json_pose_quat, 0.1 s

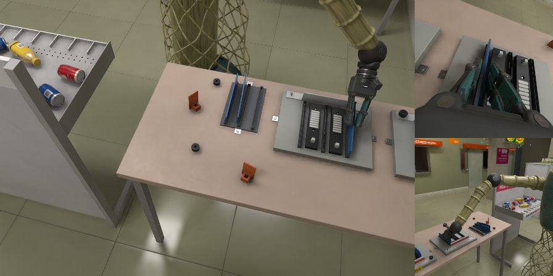R 984 -41 78, 49 -55 -68, -74 -68 1, 20. Base. Camera 1289 -842 990, -47 31 -83, 54 84 1
{"arm": {"position": [0.984, -0.041, 0.078], "rotation": [0.165, 0.839, -0.368, 0.365], "gripper": 0.020}, "base": [0.000, 0.000, 0.000]}

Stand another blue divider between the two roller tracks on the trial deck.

{"arm": {"position": [0.984, -0.041, 0.085], "rotation": [0.165, 0.840, -0.367, 0.365]}}
